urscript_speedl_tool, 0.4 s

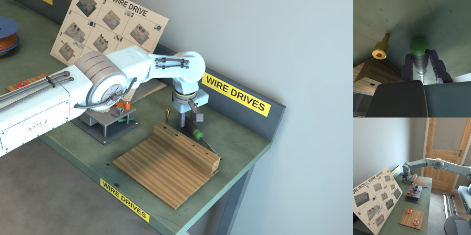R 118 687 927, 10 99 3, 80 -10 59, 33. Base. Camera 707, 8 59 81, 99 -14 0

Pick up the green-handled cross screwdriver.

speedl(in_tool([0.000, 0.000, 0.000, 0.00, 0.00, 0.00]), a=5)
rq_move(103)
set_base([0.000, 0.000, 0.000])
